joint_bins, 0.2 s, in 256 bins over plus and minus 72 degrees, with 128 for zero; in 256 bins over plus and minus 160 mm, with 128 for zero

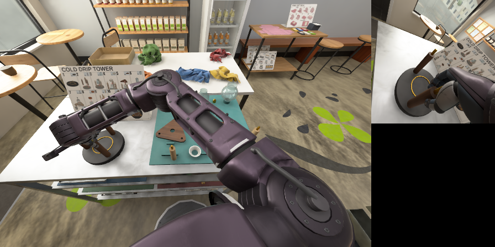R joints 92 -3 -103 86 55 -71 85, 502 173 957, 0 0 -100, 97 25 0, 18, tips 11 23 104, 20 54 105, 4 54 105, -8 34 50, -18 33 45. Torso joints 677. Base. Head -28 52. Camera 119 -36 1391, 55 -29 -78, -46 -89 0

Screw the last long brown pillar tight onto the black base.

127 126 128 127 127 123 134 50 125 119 130 129 133 129 128 134 130 128 128 129 128 128 128 128 128 128 128 128 128
